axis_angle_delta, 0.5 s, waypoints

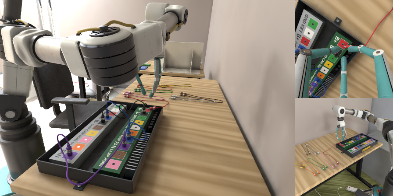R 509 -298 111, -7 2 -100, 79 -61 -7, 24, tips 0 -18 199, 16 9 200, -16 9 200. Base. Camera 186 -887 346, 44 82 -36, 89 -46 2

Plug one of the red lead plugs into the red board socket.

position: 5.1 -2.1 0.0; rotation: 0.31 0.72 0.62 32.8; gripper: 2.3; thumb: 0.0 0.0 0.0; index: -0.1 -0.1 0.0; middle: 0.0 0.0 0.0
base: 0.0 0.0 0.0
